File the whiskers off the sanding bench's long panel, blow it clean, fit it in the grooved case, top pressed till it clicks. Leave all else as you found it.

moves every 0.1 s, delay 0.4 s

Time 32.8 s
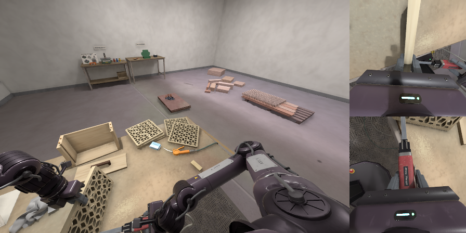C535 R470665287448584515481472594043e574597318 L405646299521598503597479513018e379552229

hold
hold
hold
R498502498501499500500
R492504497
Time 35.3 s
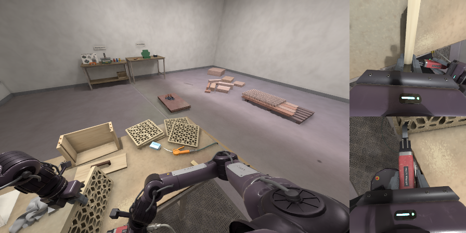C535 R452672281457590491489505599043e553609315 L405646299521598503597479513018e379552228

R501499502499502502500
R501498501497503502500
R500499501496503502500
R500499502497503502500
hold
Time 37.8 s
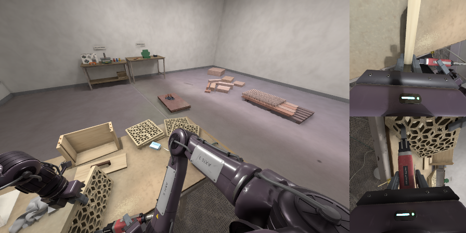C535 R450667289438551559473415546043e510582318 L405647299521598504597479513018e379552228

R501499500501502502500
R503504491499502502500
R506510480495502502500
R506510479495500501500
R504505491498499500500
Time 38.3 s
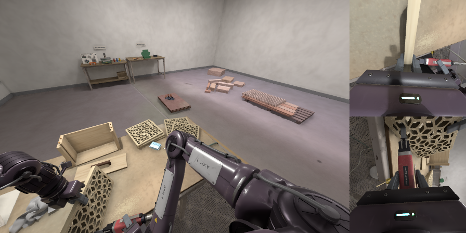C535 R450667289438548562473413541043e508582317 L405647299521598503597479513018e379552228

R503503497500497499500
R502501499503497499500
R501501498504497500500
R502501498503497500500
R502501498502497499500
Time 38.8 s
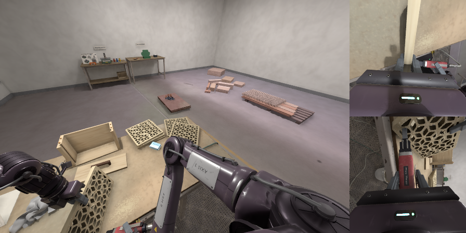C535 R451670283436549560477414546043e505585314 L405647299521598503597479513018e379552229

R502501499
R512498505493500497500
R525492512484503496500
R537489514482504496500
R546488510484504498500
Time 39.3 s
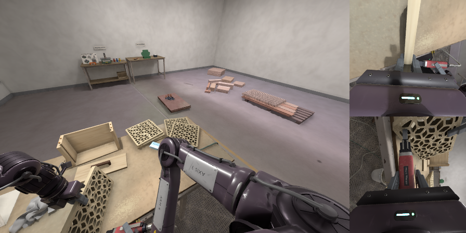C535 R451670283434545560477412541043e502584312 L405647299521598503597479513018e379552228

R536484511489503499500
R510477517494502499500 L501502500500500500500
R495472526497501498500e564484522
R485462532498501500500e579498517
R485460535499501500500e589517510
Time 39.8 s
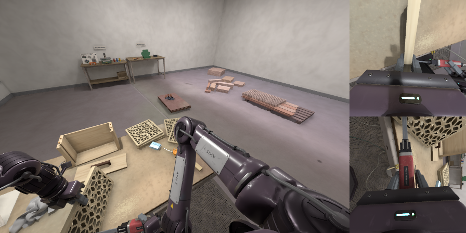C535 R467663289439564547476429566043e517568325 L405647299521598503597479513018e379552228

R489466533499501500500
R494476523
R499490511500501500500
hold
hold
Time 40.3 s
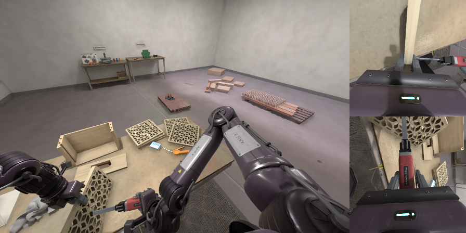C535 R461645304442568544475433570043e553571332 L405647299521598503597479513018e379552228

hold
hold
R502502501
R502502502
hold
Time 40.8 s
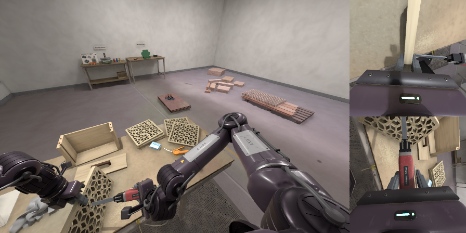C535 R460642307442568545475433570043e556574331 L405647299521598503597479513018e379552228

hold
hold
R501502500500499501500
R498501499500498501500
R489503498
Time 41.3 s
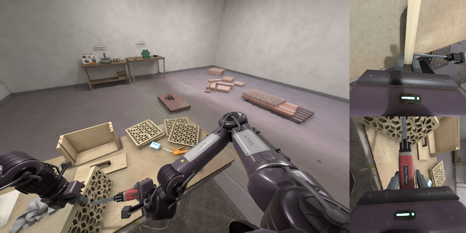C535 R460642308442568545476433570043e556573331 L405647299521598503597479513018e379552228

R480506497501499501500
R469508496508498501500
R462508495516497502500
R470502501519497502500
R485495508518497501500
